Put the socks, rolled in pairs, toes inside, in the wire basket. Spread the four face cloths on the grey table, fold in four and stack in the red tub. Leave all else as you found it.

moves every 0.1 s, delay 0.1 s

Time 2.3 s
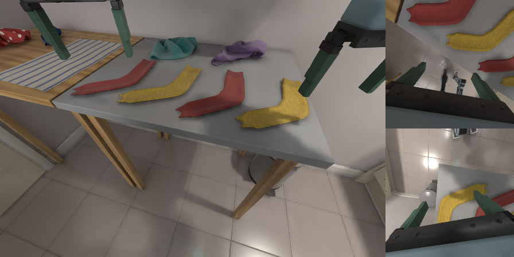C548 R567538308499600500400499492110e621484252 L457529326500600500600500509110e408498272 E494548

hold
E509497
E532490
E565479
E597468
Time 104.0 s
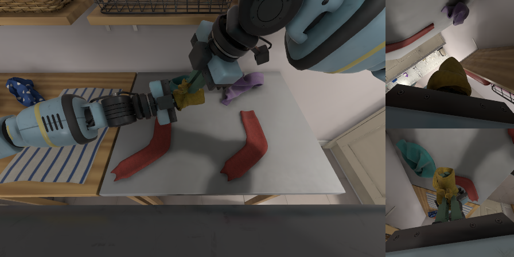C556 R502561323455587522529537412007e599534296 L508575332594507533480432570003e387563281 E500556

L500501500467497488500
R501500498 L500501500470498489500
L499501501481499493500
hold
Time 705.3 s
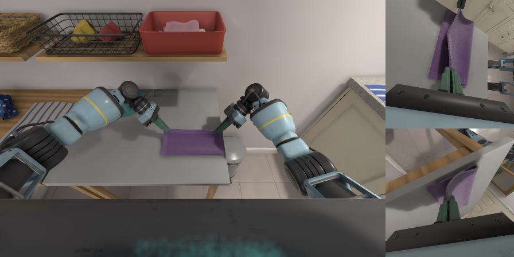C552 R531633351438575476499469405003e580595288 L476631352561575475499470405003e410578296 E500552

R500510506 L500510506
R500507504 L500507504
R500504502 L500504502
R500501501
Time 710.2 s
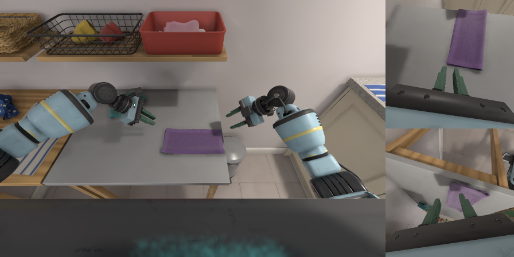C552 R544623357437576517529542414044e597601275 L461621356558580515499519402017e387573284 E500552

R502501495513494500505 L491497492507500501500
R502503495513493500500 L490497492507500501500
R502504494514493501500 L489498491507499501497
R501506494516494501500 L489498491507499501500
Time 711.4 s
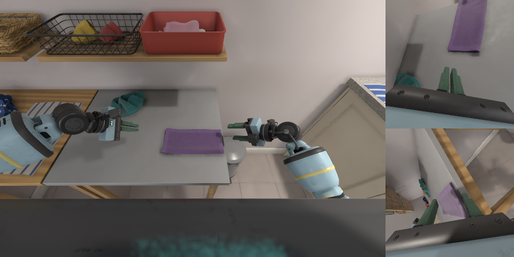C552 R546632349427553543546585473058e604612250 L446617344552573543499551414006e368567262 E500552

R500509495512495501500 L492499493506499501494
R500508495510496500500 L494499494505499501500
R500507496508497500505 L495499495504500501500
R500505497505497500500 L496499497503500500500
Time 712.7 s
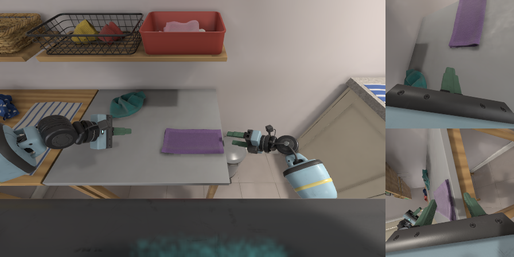C552 R546638346422542546547588499066e602615244 L441617340551569552499561421000e364564254 E500552

R494509502501500500500
R493510503
R493510503
R492508503
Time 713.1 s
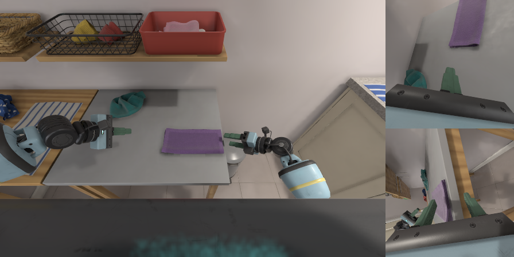C552 R543642347422541546547588500066e600616245 L441617340551569552499561421000e364564254 E500552

R492508502
R491507502
R490506501
R491505501
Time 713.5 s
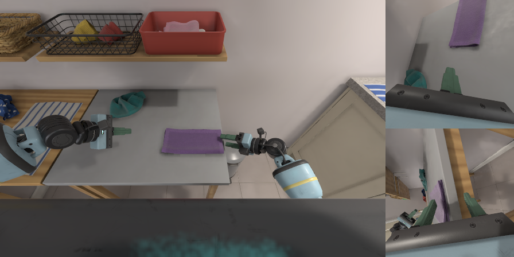C552 R539645348422541546547588500066e597617246 L441617340551569552499561421000e364564254 E500552

R494504501
R497502501
R499500500
hold
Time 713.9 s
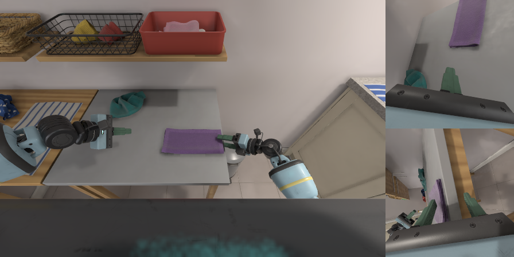C552 R537646348422542547547588500066e595618247 L441617340551569552499561421000e364564254 E500552

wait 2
R500501500
R500502500
R500503500
R500505500
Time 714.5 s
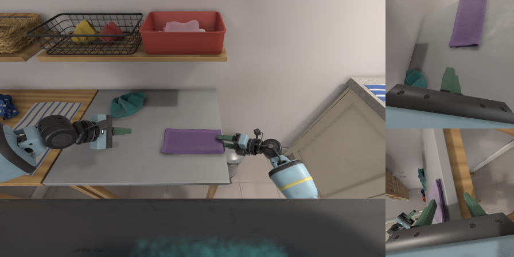C552 R537647348422542547547588500066e595618247 L441617340551569552499561421000e364564254 E500552

R500505500
R500505500
R500506500
R500506499
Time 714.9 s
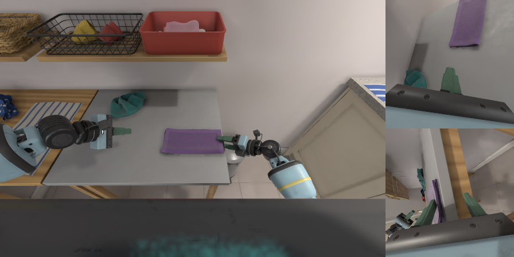C552 R537649348422541547547589500067e594618247 L441617340551568552499561421000e364564254 E500552

R500500500
hold
hold
hold
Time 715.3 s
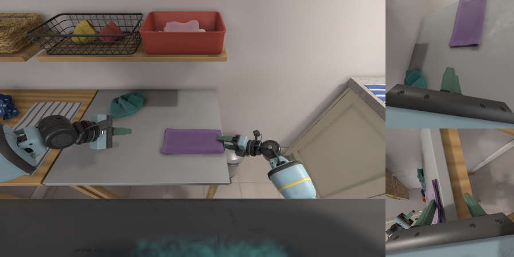C552 R537649348422541547546589500067e594618247 L441617340551569552499561421000e364564254 E500552

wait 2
R501501500
R501501499499500499500
R502501500
R503501500
R505501500
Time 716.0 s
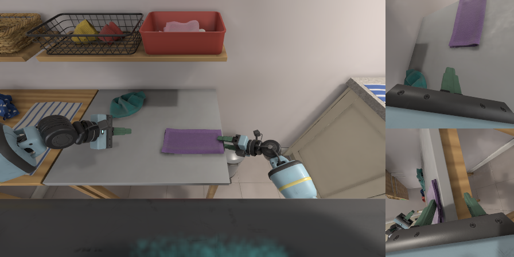C552 R538649348422542546547588499067e594618247 L441617340551568552499561421000e364564254 E500552

R507501500
R508501500
R508501500
R508501500
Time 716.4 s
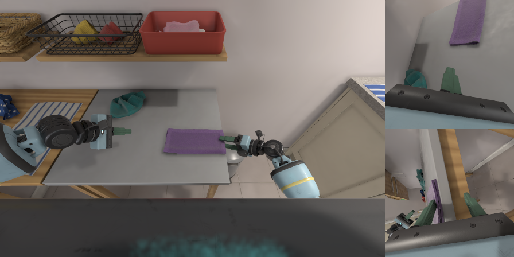C552 R540649348422542546547588499067e595617247 L441617340551568552499561421000e364564254 E500552

R507501500
R506501500
R504501500
hold
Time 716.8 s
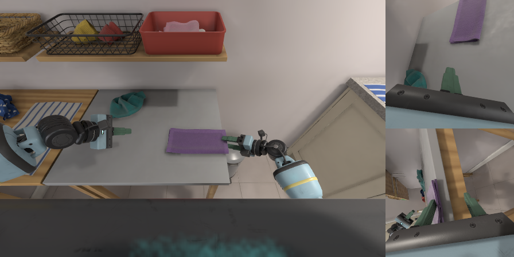C552 R543649348422542546547588499067e597617246 L441617340551568552499561421000e364564254 E500552

R501501500
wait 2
R501500500500500499497
R502498500
R501496500500500500495
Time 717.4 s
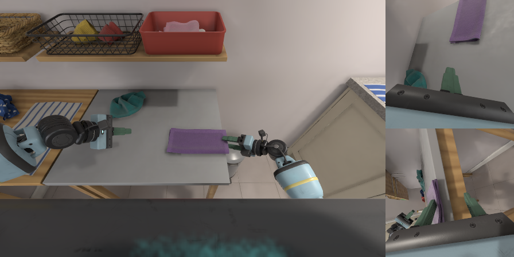C552 R543649348422542546547588499065e597617246 L441617340551568552499561421000e364564254 E500552

R500496500500500500493
R498495500
R496494500500500500495
R495494499
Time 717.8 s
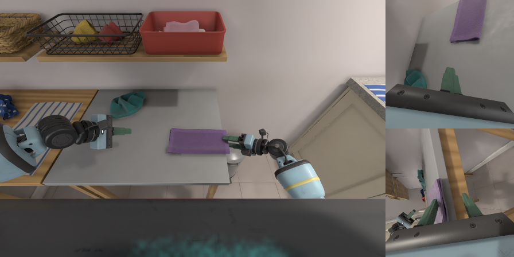C552 R543647348422542546547588499053e598616246 L441617340551569552499561421000e364564254 E500552

R494494499500500500495
R494494499
R495494499500499500495
R497496499
